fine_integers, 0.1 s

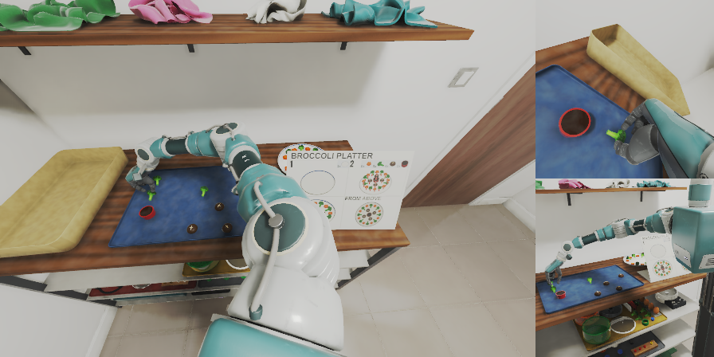R 663 -405 61, 0 -1 -100, 96 28 0, 11, tips 15 29 124, 15 66 125, 7 43 74, -10 41 66, -21 39 60. Base. Head -76 48. Camera 74 -82 642, 16 -65 -75, -97 -24 0
66327,-40455,6147,18777,25065,-143,1085,1549,2857,12421,1522,6553,12544,665,4331,7394,-999,4052,6602,-2149,3924,5972,0,0,0,-13255,8374

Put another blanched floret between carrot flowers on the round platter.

66569,-40326,5933,18608,25140,-220,1072,1559,2844,12424,1493,6538,12539,657,4340,7325,-1002,4052,6611,-2076,3927,5906,2,1,-2,-13250,8374
